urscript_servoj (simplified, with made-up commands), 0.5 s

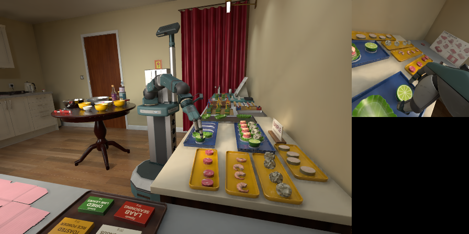R joints -48 67 35 40 24, 585 617 51, -13 22 -97, 88 48 -1, 36, tips 15 11 125, 15 82 125, 6 43 74. Torso joints 519. Base. Camera 1324 855 314, -88 -43 -23, -43 90 -4
servoj([-0.8318, 1.1635, 0.6050, 0.6908, 0.4176])
rq_move(158)
set_thumb([0.015, 0.011, 0.125])
set_index([0.015, 0.082, 0.125])
set_middle([0.006, 0.043, 0.074])
set_torso([0.519])
set_base([0.000, 0.000, 0.0000])

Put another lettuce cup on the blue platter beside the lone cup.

servoj([-0.9262, 0.8521, 1.1050, 0.4976, 0.4146])
rq_move(128)
set_thumb([0.015, 0.003, 0.125])
set_index([0.015, 0.090, 0.125])
set_middle([0.006, 0.044, 0.073])
set_base([0.000, 0.000, 0.0004])
